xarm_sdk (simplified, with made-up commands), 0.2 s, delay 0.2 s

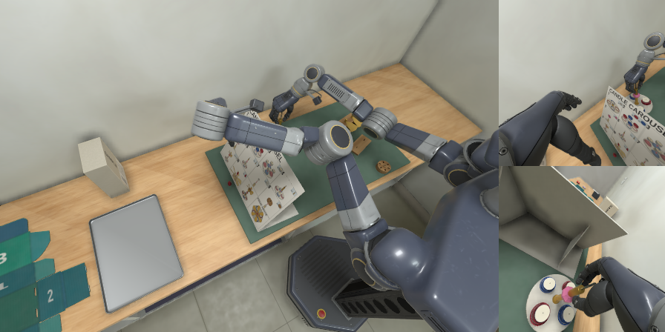R 679 -35 160, 0 0 -100, 30 95 0, 21, tips 15 29 125, 23 64 125, 6 64 125, -10 41 66, -21 39 60. L 601 290 418, 2 -23 -97, -93 35 -10, 96, tips 15 12 123, 21 -106 124, 4 -106 125, -13 -107 122, -28 -104 102. Base. Camera 198 537 981, 39 -33 -86, -60 -80 4
right.set_servo_cartesian([679.4, -34.7, 159.8, -179.9, -0.2, 162.3])
right.set_gripper_position(183)
right.move_thumb(14.7, 28.7, 124.7)
right.move_index(23.3, 64.3, 125.2)
right.move_middle(6.1, 64.5, 125.3)
right.move_ring(-9.9, 40.6, 65.7)
right.move_little(-20.9, 38.9, 59.8)
left.set_servo_cartesian([601.3, 290.5, 417.7, -174.0, -11.9, -111.9])
left.set_gripper_position(850)
left.move_thumb(15.1, 12.0, 123.1)
left.move_index(21.1, -105.7, 124.2)
left.move_middle(4.0, -106.2, 125.3)
left.move_ring(-12.5, -106.9, 121.6)
left.move_little(-28.1, -104.4, 102.2)
base.move(0.0, 0.0, 0.0)

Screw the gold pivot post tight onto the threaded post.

right.set_servo_cartesian([679.5, -34.5, 159.9, -179.9, -0.2, 162.3])
right.set_gripper_position(71)
right.move_thumb(14.8, 36.1, 124.8)
right.move_index(23.4, 58.6, 125.2)
right.move_middle(6.1, 57.3, 125.3)
right.move_ring(-9.9, 40.6, 65.5)
right.move_little(-21.1, 39.0, 59.4)
left.set_servo_cartesian([601.4, 290.5, 417.7, -174.0, -11.9, -111.9])
